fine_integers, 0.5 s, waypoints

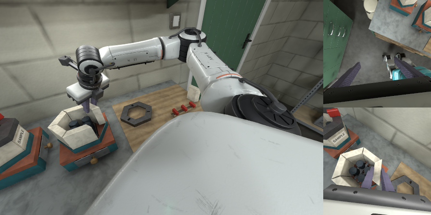R 568 -281 999, 50 -1 -86, -1 -100 0, 25. L 348 310 1255, 0 0 -100, 0 -100 0, 128. Base. Head -62 41. Camera 110 -75 1349, 35 -66 -66, -88 -47 0
56825,-28150,99945,30294,-204,8154,2457,34760,31007,125540,31414,3,3,12800,0,0,0,-10826,7214

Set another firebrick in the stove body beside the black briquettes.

56805,-28188,98344,30284,-202,8178,1456,34751,31030,125534,31413,3,4,12800,2,2,1,-10824,7214
